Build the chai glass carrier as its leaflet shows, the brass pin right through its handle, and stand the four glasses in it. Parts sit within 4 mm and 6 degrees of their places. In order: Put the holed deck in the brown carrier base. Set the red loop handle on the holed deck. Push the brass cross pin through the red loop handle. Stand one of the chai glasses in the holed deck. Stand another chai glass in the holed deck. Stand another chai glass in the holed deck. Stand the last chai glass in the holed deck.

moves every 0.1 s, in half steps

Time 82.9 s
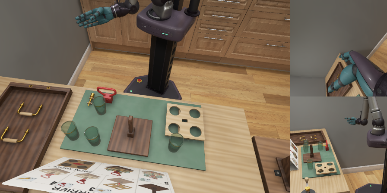C552 R435614446440497420426538555096t515488623i521606624m504606625r487607622l472604602e491521476

R501500502
Rm500498500
Ri498500500m500481499r500489501l500498501
Ri496500500m500456485r500458494l502476507
Ri495500500m502445462r502437467l506446496
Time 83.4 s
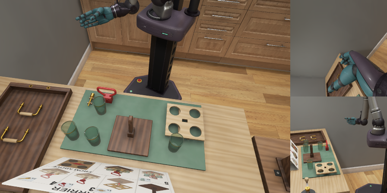C552 R435614446440497420426538555086t515488623i518605624m504573618r487578620l473590608e491521476

Rm502458456r503449447l507439468
Ri498500500m502482469r502476456l505461455
Rr501496479l501489465
Rm500499494l500501483
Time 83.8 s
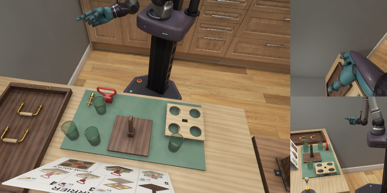C552 R435614446440497420426538555072t515488623i516605624m506544579r490539570l478539564e491521476

Rt500501500i500499500m500500495r500501495
R492498489t500511501i500489501r500501496l501500497
R479500468t500514501i500488501
R477504442502494503500t500515501i500485501
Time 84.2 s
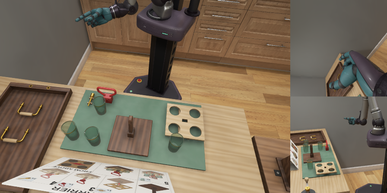C552 R434614444439497420426538555058t515497624i516595625m506544574r490540566l479539560e491521476

R489512421508484507500t500512500i500493500
R514520418511474512500t500506500i500494500
R541526425515466514500
R563530437516462515500t500508500i500491500m500500499r500500498l500500499
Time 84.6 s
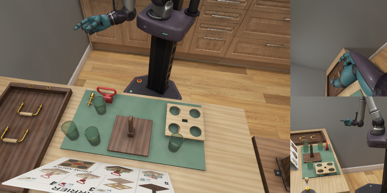C552 R436617429452499412416529546043t515508624i516586625m506544574r490540566l479539560e485525469

R573530444517458517500t500501500i500498500m501500500r500500499
R574530445517458517500t500508500i500492500m500500499r500500499l500500499
R574532445517458517500t500498500i500502500m500500501r500500501l500500501
R576532444517458517500l500500501
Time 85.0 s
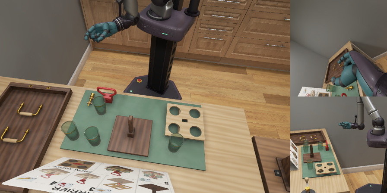C552 R449623419474506404405517527035t515512624i516581625m506544574r490540566l479539559e478531462

R577532443519458519500
R576530444519458519500
R576530444517456517500
R576530444517456517500
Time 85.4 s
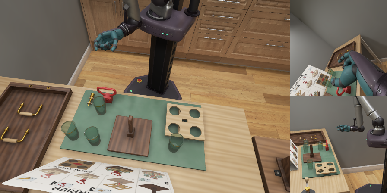C552 R461628410494514401400506507039t515510624i516584625m506544575r490540566l479539560e476537453

R576530441517458517500
R576530441519458519500
R576528441517458517500
R576528441517458517500
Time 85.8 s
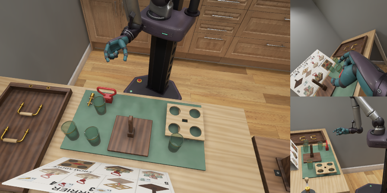C552 R476634399518526405402496480039t515510624i516584625m506544575r490540566l479539560e478540446

R576528441517458517500
R575528440519458519500e542496466
R576530441519458519500e546494468
R575528440519458519500e547492473
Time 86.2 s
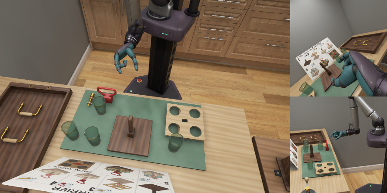C552 R488639390535536414409490459039t515510624i516584625m506544575r490540566l479539560e484540440

R575528440519458519500e545492477
R575528440519458519500
R577528439517458517500
R576530439519458516500
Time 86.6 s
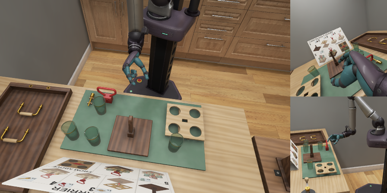C552 R501645380550549429423487437039t515510624i516584625m506544575r490540566l479539560e492539436

R576528439520458517500
R578528437519458519500
R578528437519458519500
R578528437519458519500
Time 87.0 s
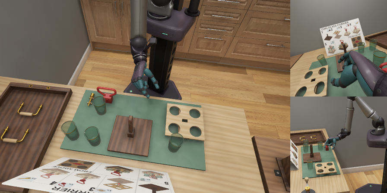C552 R516651369560563451445489418039t515510624i516584625m506544575r490540566l479539560e498538433

R578528437519460519500
R579528439519460519500e537510475
R579528439517460517500e531516472
R578528440517460517500
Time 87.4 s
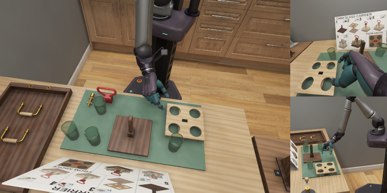C552 R530657359563573473467494406039t515510624i516584625m506544575r490540566l479539560e503540429

R573528441517460517500
R562522449513466515500
R545516464510476510500
R527508480505486506500
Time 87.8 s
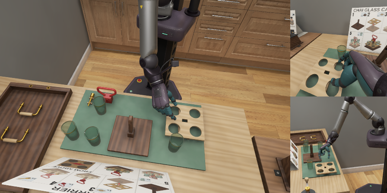C552 R540661351560579490485500401039t515510624i516584625m506544575r490540566l479539560e504544425

R513502491
hold
hold
R500498503500500500500
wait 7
R499498506
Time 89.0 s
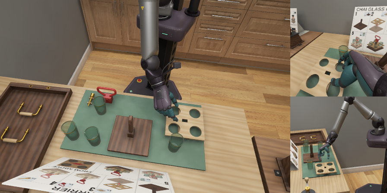C552 R541661350560580492487500401039t515510624i516584625m506544575r490540566l479539560e504545424

R499496506
hold
hold
hold
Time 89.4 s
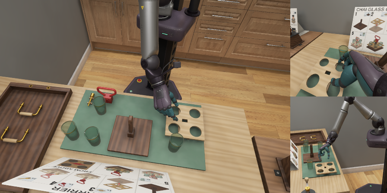C552 R541661351560580492487500401039t515510624i516584625m506544575r490540566l479539560e504544425

R506522501
R511546502
R517568503
R514572502500502500500
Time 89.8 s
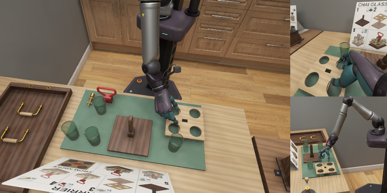C552 R543669351560580492487500401039t515510624i516584625m506544575r490540566l479539560e505549421

R510564503
R502548503t500505500i500495500
R500530503
R500516503t500505500i500495500
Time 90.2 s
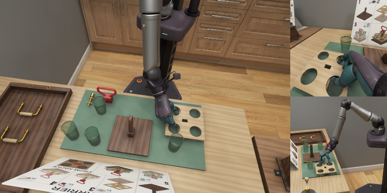C552 R543677351560580492486500401033t515514624i516580625m506544575r490540566l479539560e507556416

Rt500504500i500495500
Rt500503500
Rt500503500i500495500
Rt500504500i499496500
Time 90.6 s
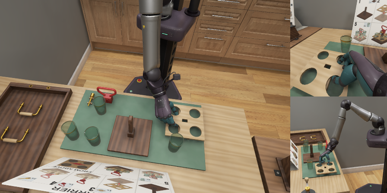C552 R543677351560580492486500401027t515517624i516574625m506544575r490540566l479539560e507556415

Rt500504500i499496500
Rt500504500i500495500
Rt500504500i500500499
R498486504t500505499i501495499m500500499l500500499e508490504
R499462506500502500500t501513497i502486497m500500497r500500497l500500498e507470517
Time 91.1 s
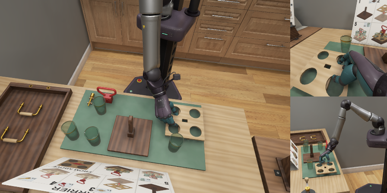C552 R543677351560580492486500401023t515520625i515573625m506544575r490540566l479539560e507556415

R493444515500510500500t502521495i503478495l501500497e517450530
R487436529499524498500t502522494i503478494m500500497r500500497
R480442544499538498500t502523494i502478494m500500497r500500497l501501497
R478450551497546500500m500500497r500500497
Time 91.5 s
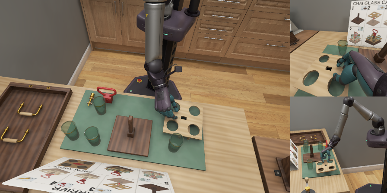C552 R542669353559580487478500402013t515526623i517565624m506544571r490540563l479539557e512547421

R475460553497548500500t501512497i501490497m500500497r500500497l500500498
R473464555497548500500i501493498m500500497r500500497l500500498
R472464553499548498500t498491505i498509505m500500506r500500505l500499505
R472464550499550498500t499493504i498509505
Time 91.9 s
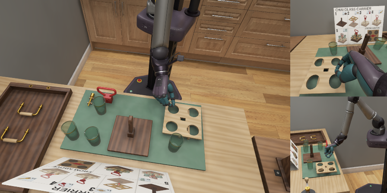C552 R537661362553579468449499414000t516540621i517553622m506544568r490540561l479540555e523538427

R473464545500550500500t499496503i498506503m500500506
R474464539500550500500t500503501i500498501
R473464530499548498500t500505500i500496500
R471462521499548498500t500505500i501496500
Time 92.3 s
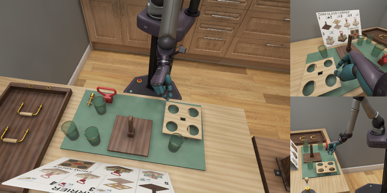C552 R533656367543579456430499429000t515536624i516558626m506543574r490540566l479539560e533532434

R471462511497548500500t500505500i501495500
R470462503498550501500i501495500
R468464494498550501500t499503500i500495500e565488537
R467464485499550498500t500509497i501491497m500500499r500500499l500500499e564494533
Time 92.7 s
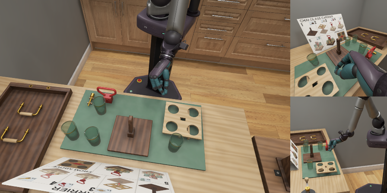C552 R526649368527578444411498455000t515541625i517553626m506543574r490540566l479539560e542529441

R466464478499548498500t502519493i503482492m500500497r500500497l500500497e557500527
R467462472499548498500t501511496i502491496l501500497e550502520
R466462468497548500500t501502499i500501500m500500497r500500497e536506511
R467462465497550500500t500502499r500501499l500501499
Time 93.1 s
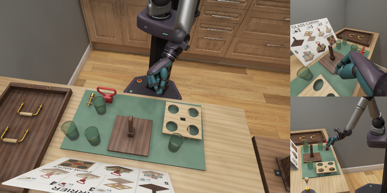C552 R520643364511577437402499481000t515542624i517552626m506544571r490540563l479539557e550529445

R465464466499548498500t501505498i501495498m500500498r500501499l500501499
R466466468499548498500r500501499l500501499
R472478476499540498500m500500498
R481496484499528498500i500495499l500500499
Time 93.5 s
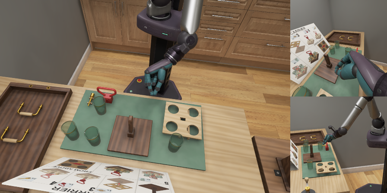C552 R514638358495576436400499507000t515542624i518552626m506544569r490541562l479540556e550530443

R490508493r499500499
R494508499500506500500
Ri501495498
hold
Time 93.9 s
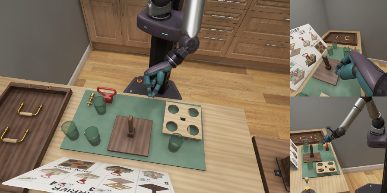C552 R513639356491577436401500514000t514541624i517552626m506544568r490541561l478540555e550531441

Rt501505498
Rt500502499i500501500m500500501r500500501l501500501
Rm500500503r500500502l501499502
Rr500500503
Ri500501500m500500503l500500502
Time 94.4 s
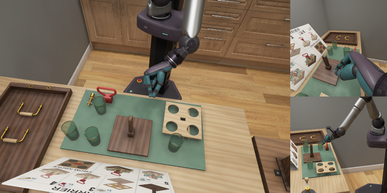C552 R513639356491577436401500514000t514539624i518550625m506544571r490540563l479539557e550531441

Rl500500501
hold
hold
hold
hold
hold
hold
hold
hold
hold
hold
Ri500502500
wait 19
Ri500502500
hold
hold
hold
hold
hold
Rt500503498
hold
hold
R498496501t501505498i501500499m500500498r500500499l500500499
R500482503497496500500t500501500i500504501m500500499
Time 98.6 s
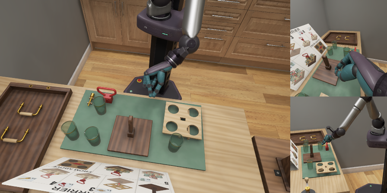C552 R513639356491577436401500514000t514539623i518550625m506543572r490541564l479539558e550531441

R502470503496490501500t500486501i499520503m500500501r500500501l501500500
R508478504492480503500t500471501i499534503m500500503r500500502l501500502
R514498502489468506500t500470500i497534500
R518518501486460508500i498524498r500500502
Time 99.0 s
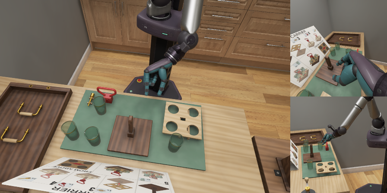C552 R514635356496574433400498504030t514515625i517577629m506543574r490540565l479539559e550529444

R521528502485456506500t500492499i498513497l500500501
R521530505485456506500i499503498
R521532505485454506500t501500500i500499499
R521530502485454506500t501501500i500497499
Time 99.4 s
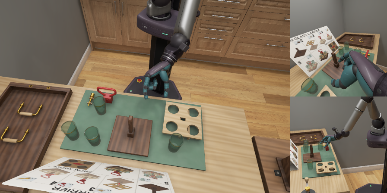C552 R518640356510568428402493480043t514507624i515586626m506544574r490540566l479539560e553532441

R524530499486452505500
R526528498489452506500
R524530499494450505500
R524528499496450505500t500501500i500499500
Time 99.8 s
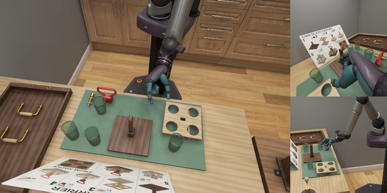C552 R522645355527565429412487455041t515508624i515585625m506544574r490540566l479539560e546536434

R522528499499450506500
R523526498502452506500e459520465
R522526496506452505500e461518471
R522526496509452506500
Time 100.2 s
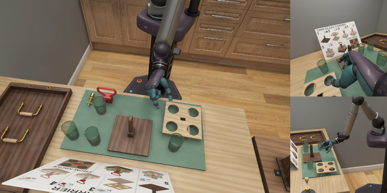C552 R527650355544566439428486432040t515509624i515584625m506544574r490540566l479539560e539539428

R519526496512452506500
R519524496515454507500
R521524495516454508500
R522524493519456509500
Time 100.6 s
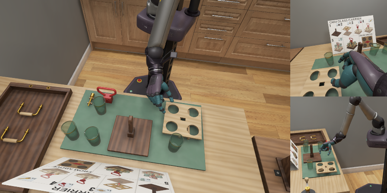C552 R531654354554571455446489417040t515509624i515584625m506544574r490540566l479539560e532541425

R522524493519456509500
R522522493516456508500
R519520496515460507500
R515516497512468506500
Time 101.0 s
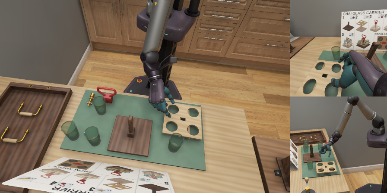C552 R535659354559577477469496405040t515509624i515584625m506544574r490540566l479539560e525542423

R509510498509478506500e490510493
Re499506496
hold
R500500503500498500500
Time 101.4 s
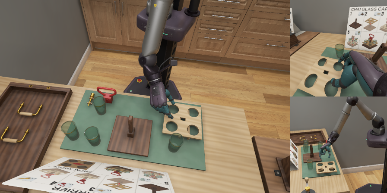C552 R537661354559580489482500402040t515509624i515584625m506544574r490540566l479539560e524543423

hold
hold
R500498503
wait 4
R508512501
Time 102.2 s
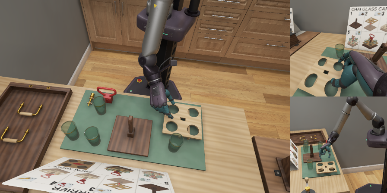C552 R537661354559580489482500402040t515509624i515584625m506544574r490540566l479539560e524543423

R516528501
R524548499
R527556500
R523558501
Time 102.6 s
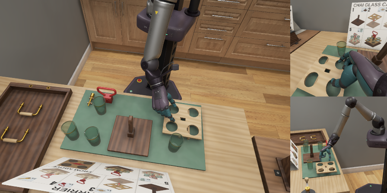C552 R540668353559580489482500402040t515509624i515584625m506544574r490540566l479539560e526548419

R513552501
R504542502500500500500
R500530503t500505500i500495500e507530482
R500518503
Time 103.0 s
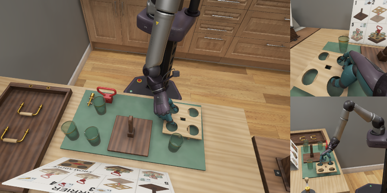C552 R542676353559580490482500402039t515510624i515583625m506544574r490540566l479539560e527554414

R500510503t500505500i500495500
Rt500504500i500495500
Rt500504500i500495500
R498500501t500504500i500495500
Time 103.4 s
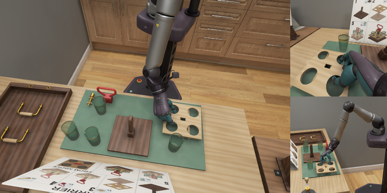C552 R542677353559580489482500402030t515516624i515576625m506544574r490540566l479539560e527556414

Rt500503500i500495500
Rt500504500i500496500
R500498503i500499500
Rt500504501i500501500
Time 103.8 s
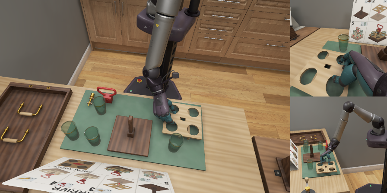C552 R542677353559580489482500402024t515519624i515573625m506544574r490540566l479539560e527556414

R499484506t500503500i500496499
R499460506499502498500t500511498i501486497m500500498r500500498l500500498
R493442515495510496500t501519495i502478494m500500497r500500497l501500497
R486438528491524494500t502522494i503478494m500500497
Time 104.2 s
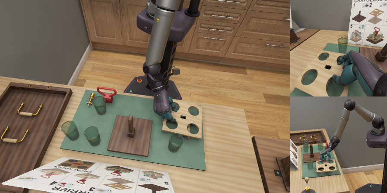C552 R541673354560579488481500402022t515521624i515571625m506544572r490540565l479539558e527552416

R479446543487536492500t502523494i503478494m500500497r500500497l501501497
R475456551484542492500m500500497r500500497
R472462553483544490500i503477494m500500497l500500498e536480518
R472466553481546491500m500500497r500500497l500500498e535486514
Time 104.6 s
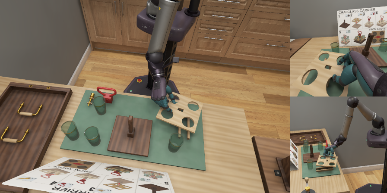C552 R537664361558574466457493410021t515521624i515571625m507544568r490540561l479540555e531545421

R474466552481546491500e534490512
R474466549483546490500m500500497r500501497l500501498e529490513
R473464545486546491500
R471464539488548491500m500500497r500501498l500501498
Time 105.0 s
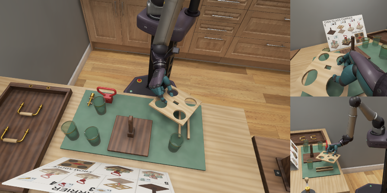C552 R532658368549567445434488426021t515521624i515570625m507544565r490541558l478541553e536543423

R473464530490548493500
R471464521492550493500
R470462510498550494500m500501499r500501499l500501499
R471462501502550493500
